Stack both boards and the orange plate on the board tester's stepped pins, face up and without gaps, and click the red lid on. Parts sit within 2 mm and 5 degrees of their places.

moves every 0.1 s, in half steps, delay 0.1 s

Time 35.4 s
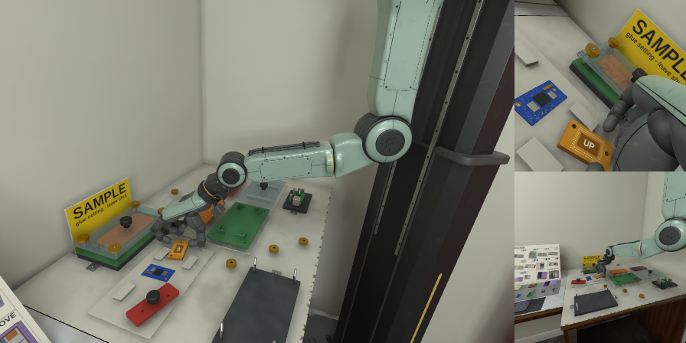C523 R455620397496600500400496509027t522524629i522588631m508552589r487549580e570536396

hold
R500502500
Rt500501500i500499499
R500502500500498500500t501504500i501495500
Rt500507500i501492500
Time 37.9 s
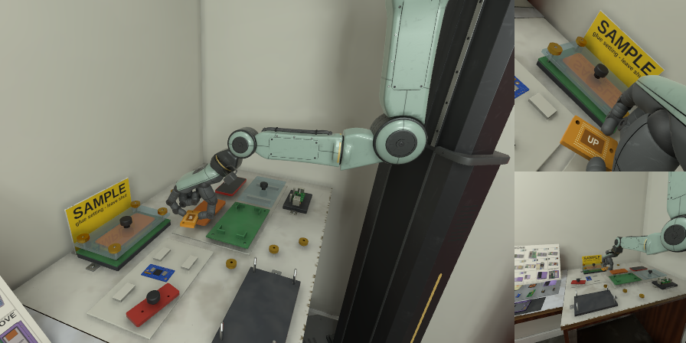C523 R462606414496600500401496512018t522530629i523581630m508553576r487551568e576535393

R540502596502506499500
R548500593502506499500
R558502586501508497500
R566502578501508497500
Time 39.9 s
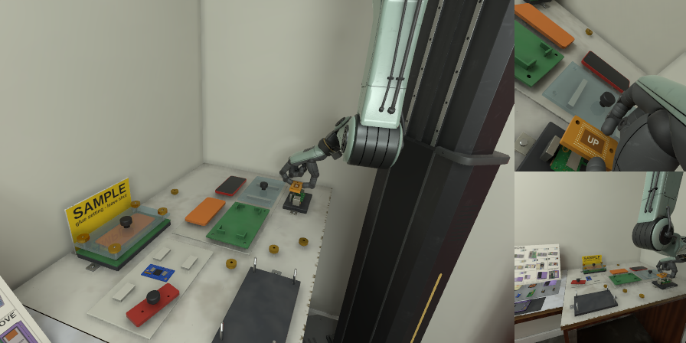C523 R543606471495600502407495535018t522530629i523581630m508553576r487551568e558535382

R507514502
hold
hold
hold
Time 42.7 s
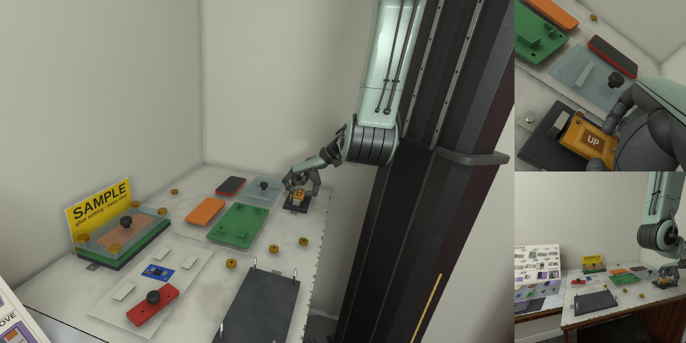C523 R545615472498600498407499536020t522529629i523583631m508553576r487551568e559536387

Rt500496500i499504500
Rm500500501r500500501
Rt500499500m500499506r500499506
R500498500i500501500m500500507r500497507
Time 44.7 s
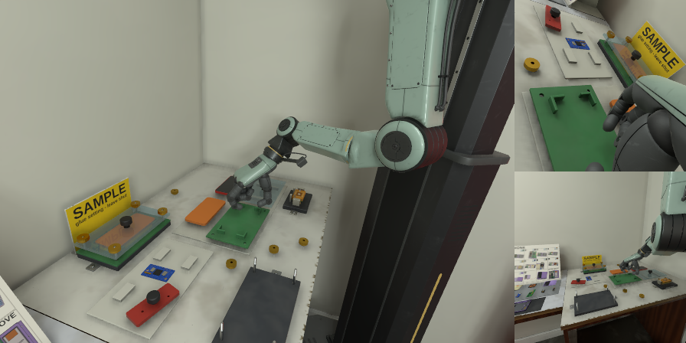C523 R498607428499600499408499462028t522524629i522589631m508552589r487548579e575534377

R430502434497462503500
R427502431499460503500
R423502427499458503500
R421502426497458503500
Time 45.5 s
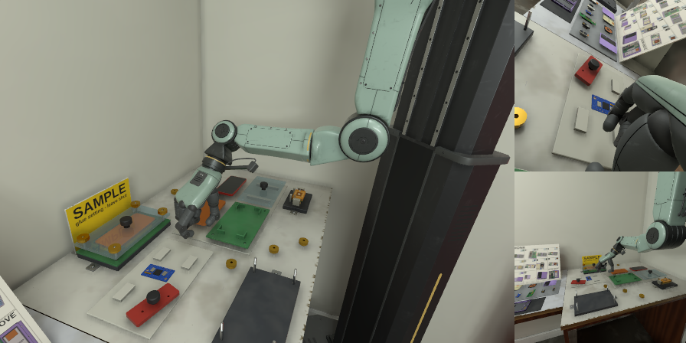C523 R466608397499600498445498416028t522524629i522589631m508552589r487548579e561537397

R419502427497466503500
R427502432499470503500
R439506443498476501500
R459512462498484501500
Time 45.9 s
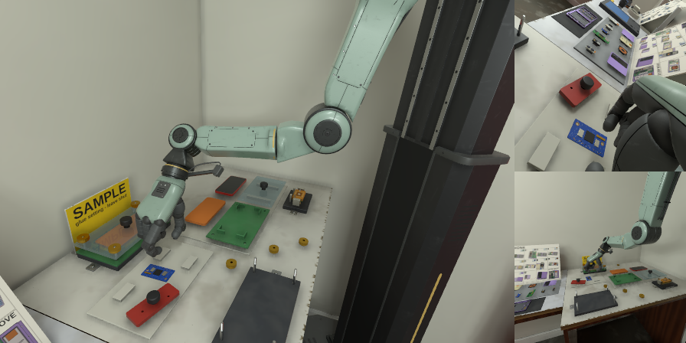C523 R450609382499600497467497406028t522524629i522589631m508552589r487548579e540534401

R479520482499492503500
R494520494499496503500
hold
hold
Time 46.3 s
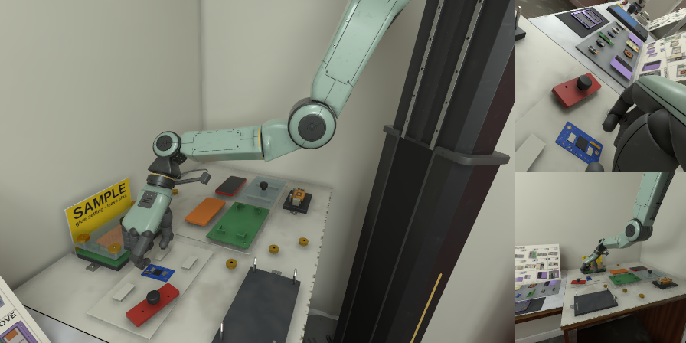C523 R446613378499600497473497404028t522524629i522589631m508552589r487548579e531532401

hold
hold
R502506495
R505514490
R507524485497500499500
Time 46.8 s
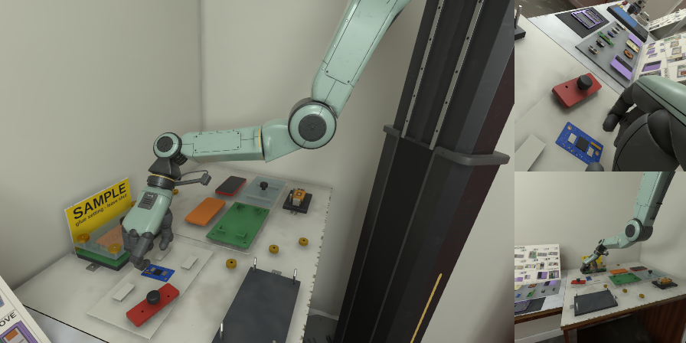C523 R446614377499600497473496404028t522524629i522589631m508552589r487548579e531532400

R507530483
R504528488
R502524495
R502518499
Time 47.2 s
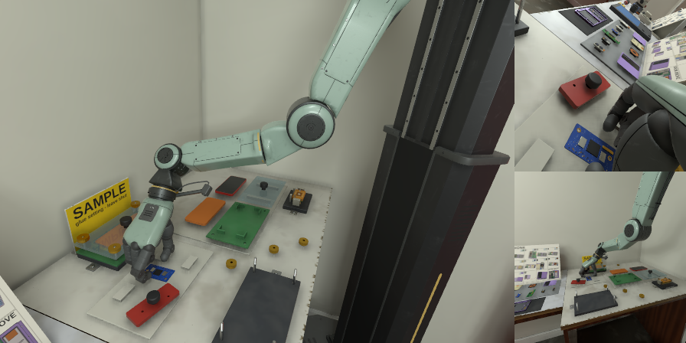C523 R447620374499600496473496404028t522524629i522589631m508552589r487548579e530532400

R500510500
R500504500
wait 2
Rt500504500i500498499
Rt500507500i500494500
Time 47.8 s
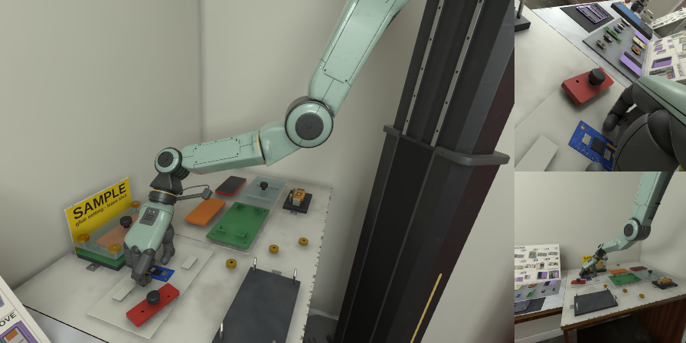C523 R447622374499600496473496404028t522524629i522589631m508552589r487548579e529531400

Rt500510500i501491500
Rt500510500i501490500
Rt500499500i500499499
Rt501500499i501497498m500500497r500501497
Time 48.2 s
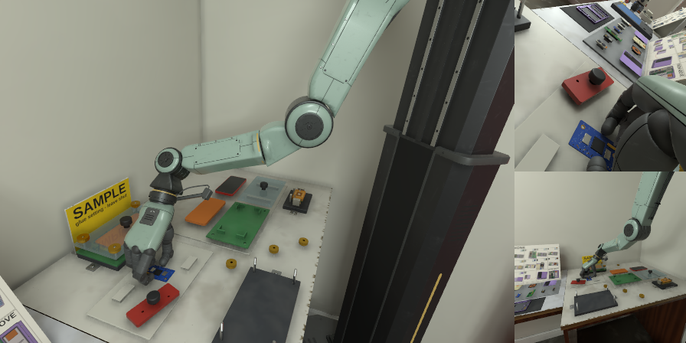C523 R447622374499600496473496404017t522531629i523582631m508552589r487548579e529531400

Rt501502498i501496497m500500496r500500496
R500502500m500500496
Rt500505499i500495499m500500496r500500497
R500502500m500500496r500500497
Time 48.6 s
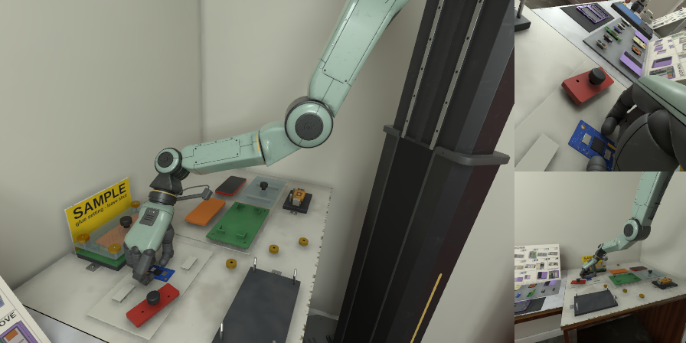C523 R447622374499600496473496404018t522530628i523582630m508552586r487548576e529531400

R500504500m500500496r500500497
Ri501494498m500500496r500501497
R500502500m500500496r500501497
hold
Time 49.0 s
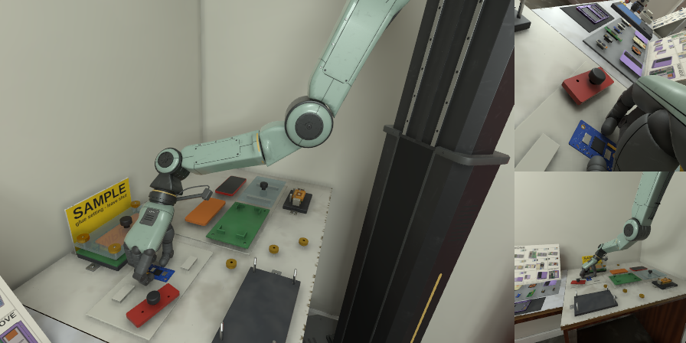C523 R447622374499600496473496404017t522531628i523582631m508553580r487549572e529531400

Rm500501497r500501497
hold
hold
R500500500r500501499
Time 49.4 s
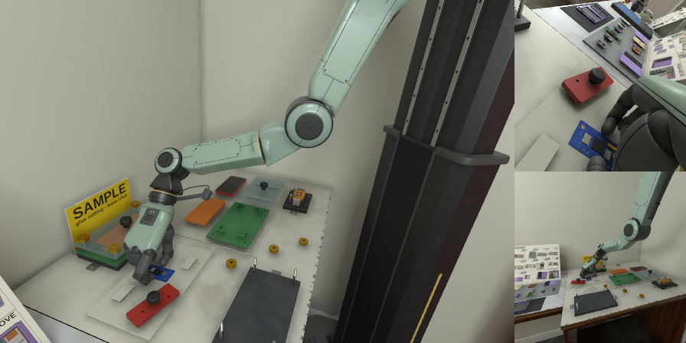C523 R447622374499600496473496404018t522531628i523582631m508553576r487550568e529531400

R500494500
R500488500
R500484500
hold
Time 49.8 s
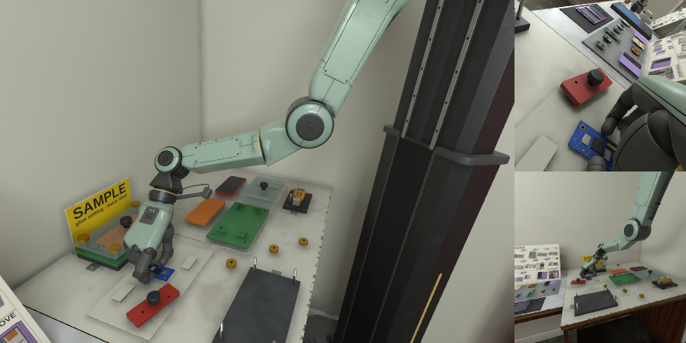C523 R447620374499600496473496404018t522530629i523582631m508554576r487551567e530532400

hold
R500500500
hold
R500496500
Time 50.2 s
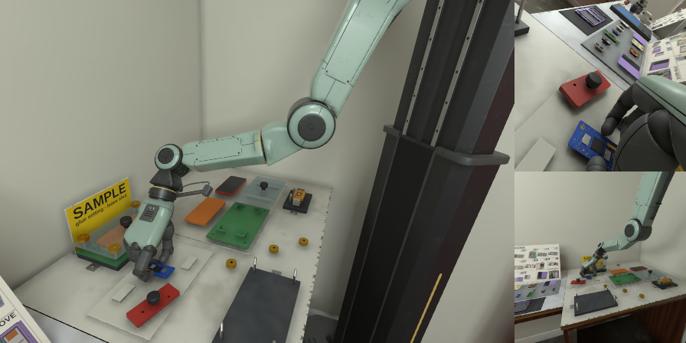C523 R447619374499600495473495404018t522530629i523582631m508554576r487551567e530532400

R500476500
R503454503
R519446519500508500500
R536446536500518500500
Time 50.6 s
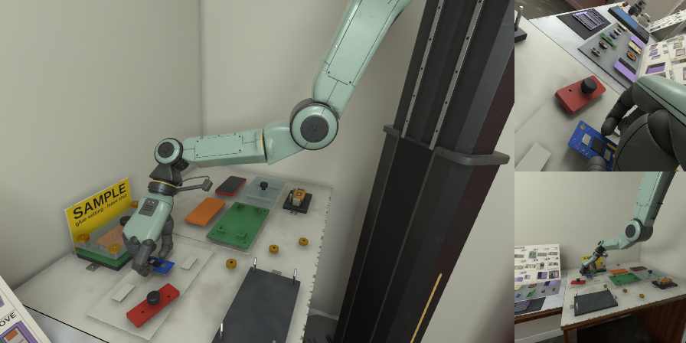C523 R448612375499600495472495404018t522530629i523582631m508554576r487551567e536533400

R555462553500524500500
R568482567499528498500
R577498574499532498500
R578502576500536500500
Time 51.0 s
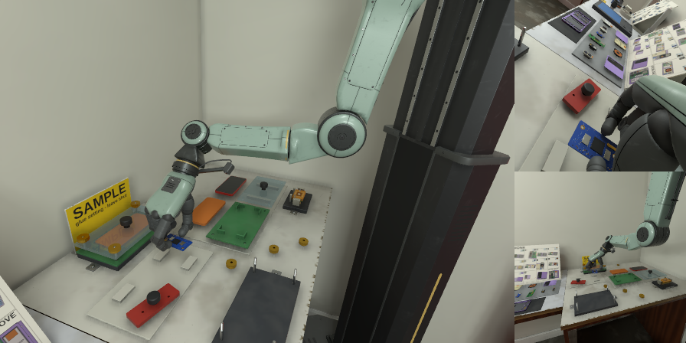C523 R458605386498600495457495410018t522530629i523582631m508554576r487551567e550536399

R578504576502538499500
R578502576501538497500
R577502574501538497500
R575504573502538499500
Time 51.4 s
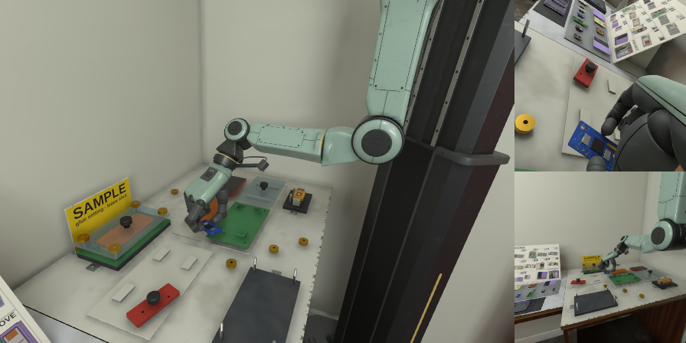C523 R475605402497600495434494425018t522530629i523582631m508554576r487551567e569536393

R572504570504538499500
R568502567503536497500
R565502564501534497500
R565502564501534497500
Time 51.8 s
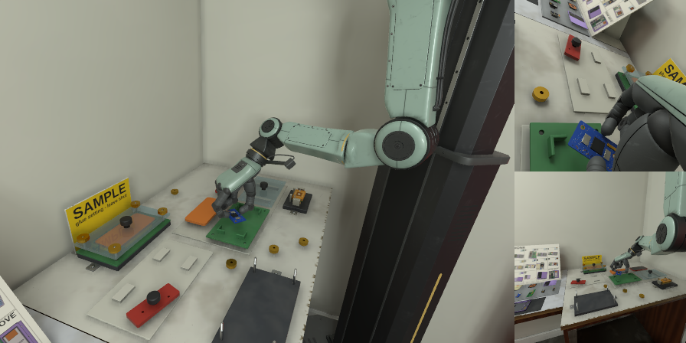C523 R491606418496600496416494447018t522530629i523582631m508554576r487551567e577534382

R564504562503534497500
R563502563503534497500
R562502561501532497500
R563502563501532497500
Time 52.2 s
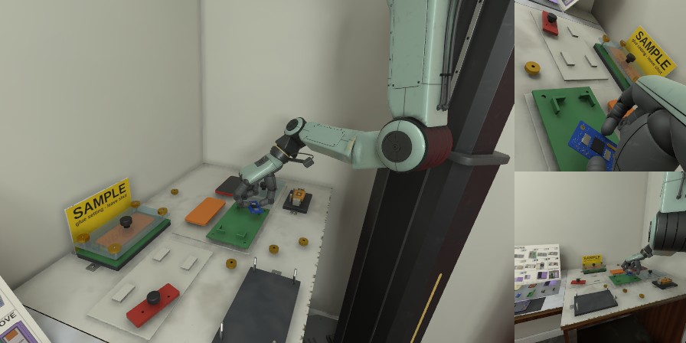C523 R505606431495600497405494470018t522530629i523582631m508554576r487551567e574533372

R565504564501532496500
R565504564501532496500
R568502567501534497500
R572502572501534497500
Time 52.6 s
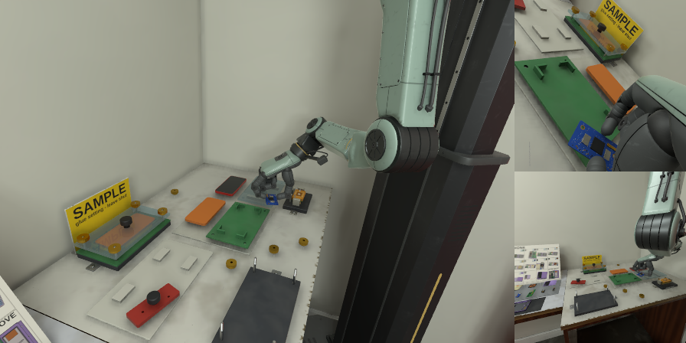C523 R518606445495600498400495494018t522530629i523582631m508554576r487551567e565533370

R575502575501534497500
R576502577501532496500
R569502569501528496500
R558504556501522497500
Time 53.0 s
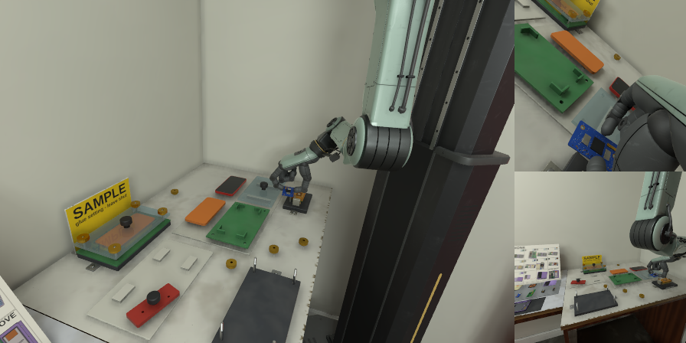C523 R534606461495600499402495519018t522530629i523582631m508554576r487551567e559535377

R539510539501514497500
R523516522501508497500
R510514509
hold
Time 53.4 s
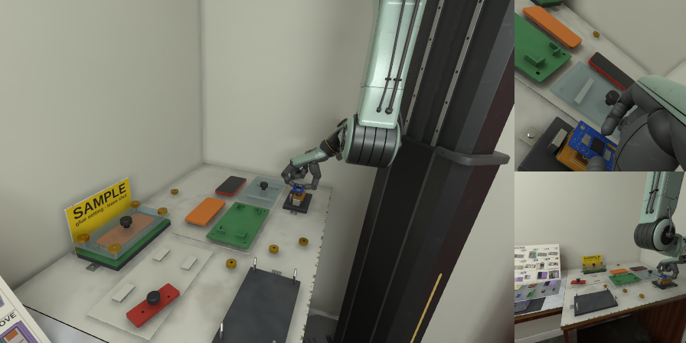C523 R543608470495600500405495531018t522530629i523582631m508554576r487551567e558536383

hold
hold
R502502499
R503506497497502499500
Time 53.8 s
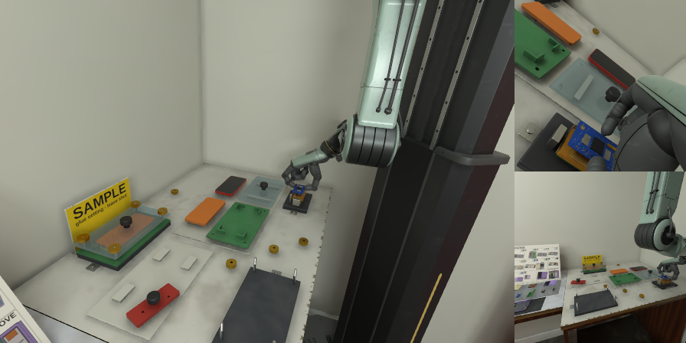C523 R544609470496600501405496531018t522530629i523582631m508554576r487551567e558536384

R503508497
R502508499
R500508500
R500508500
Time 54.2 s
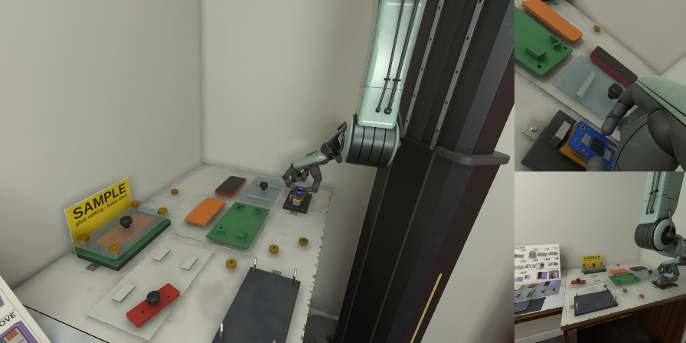C523 R544610470496600499405497532018t522530629i523582631m508554576r487551567e558536384

R500508500
R500506500
R500506500
R500508500
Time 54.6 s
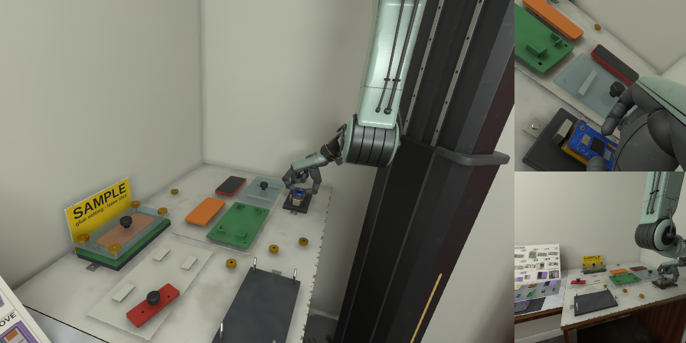C523 R544612470496600499405497532018t522530629i523582631m508554576r487551567e558536384

R500506500
hold
hold
Rt500503499i501496499
Rt500501500i500499500
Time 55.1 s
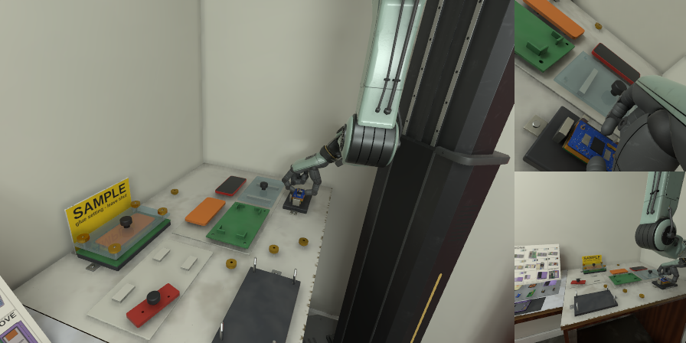C523 R544613470496600499405497532018t522530629i523582631m508554576r487551567e558536385

Rt500499500i500501500
hold
Rt500498500i500502500
Rt500496500i499504500m500499506r500498505
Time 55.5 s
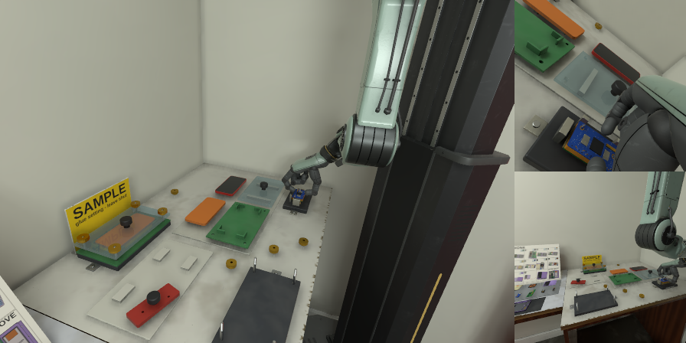C523 R544613470496600499405497532020t522529629i523583631m508554576r487551567e558536385

Rt500496500i499505500m500498509r500497508
Rm500498509r500498509
Rm500500507r500499506
Rr500500504
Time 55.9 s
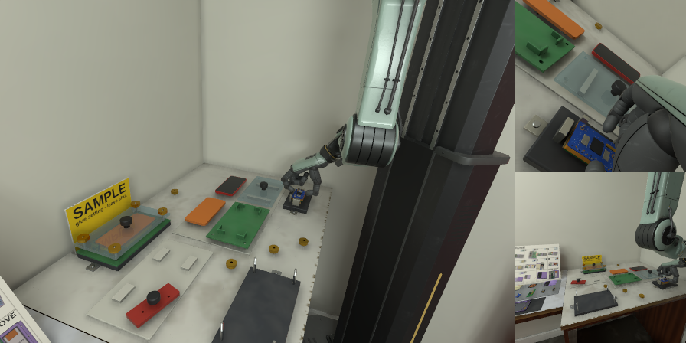C523 R544613470496600499405497532025t522525629i522588631m508551586r487548576e558536385

R499498498t500502500i500498500m500501503
R496480495i500498499m500501501
R489462487500498500500t501504499i501496498m500500498r500501498
R469466460500486500500t500499500i500499500m500500501r500500501
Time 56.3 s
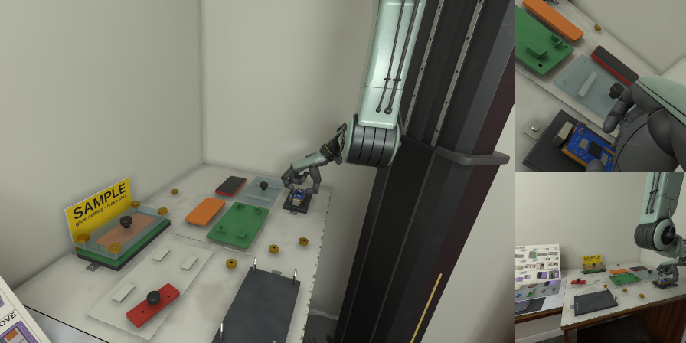C523 R544610469496600500405497532023t522527629i522586630m508552589r487548579e558536384

R447478434500474500500t500501500i500498500m500500499r500499500
R435490419501464502500t500499501i500500501m500500501r500500502
R435496417501460502500m500500501
R435500419499456503500
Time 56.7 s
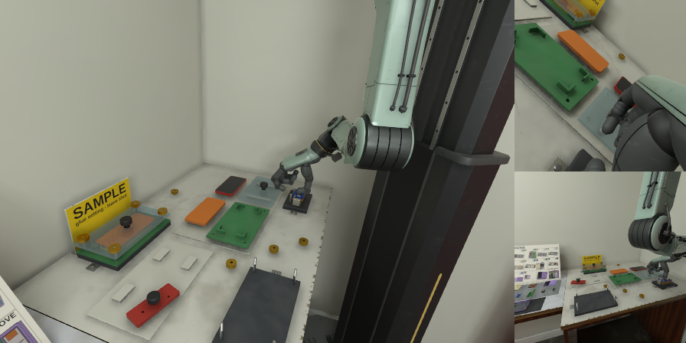C523 R532606455497600499401497511021t522528629i523584630m508552589r487548580e559534374

R436500421499456503500
R440500426501456502500
R444500431501458502500
R447500434499460503500
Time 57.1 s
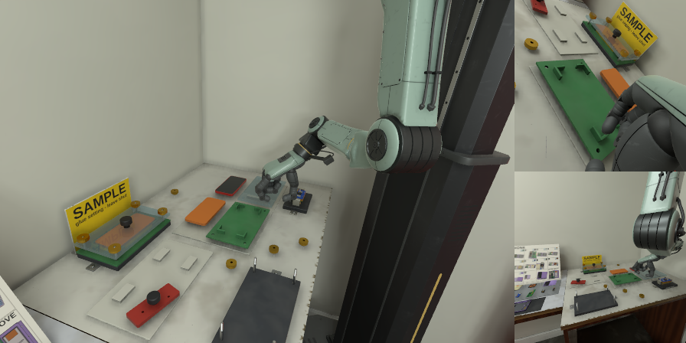C523 R519606438497600499402497478022t522527629i523585630m508552590r487549580e566533368

R448500438499460503500
R449500440499460503500
R449500440499460503500
R449500440496460501500
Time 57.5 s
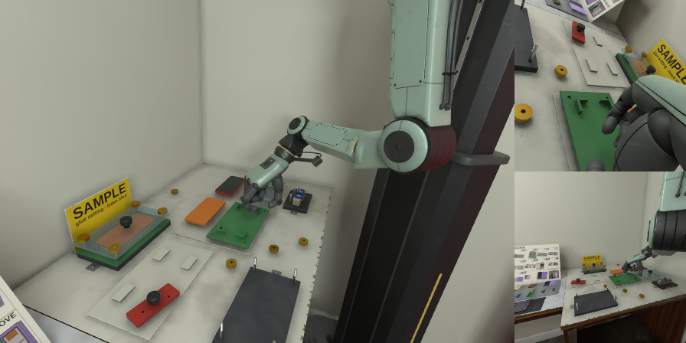C523 R508605424498600498414497450022t522527629i523585630m508552590r487549580e575533371

R449500440496460501500
R448500438499458503500
R448500436499458503500
R446500437499458503500
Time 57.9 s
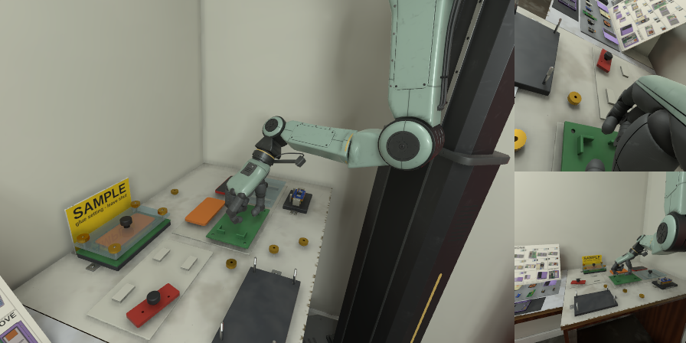C523 R497605410499600498433497425022t522527629i523585630m508552590r487549580e578534381

R445500435497456503500
R444500431496454501500
R438498427498452501500
R435498423498450501500
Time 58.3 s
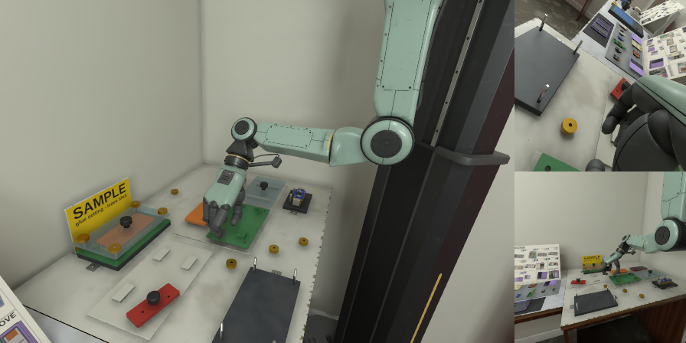C523 R485605396500600497462497408022t522527629i523585630m508552590r487549580e571536392

R433500420496450501500
R431500418496450501500
R430498417498452501500
R430496417498452501500
